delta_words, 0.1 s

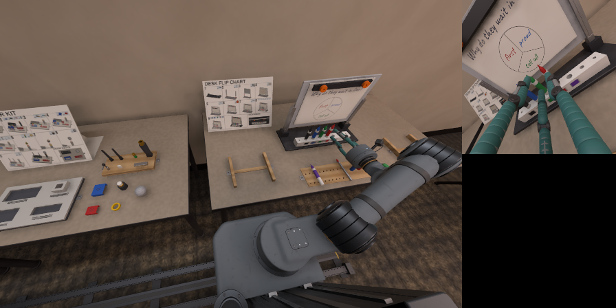R 561 603 592, -17 15 97, 99 0 17, 37. Base. Camera 732, 0 79 61, 100 0 0

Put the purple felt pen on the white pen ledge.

R left 14 down 7 near 17 tipnear 9 tipright 2
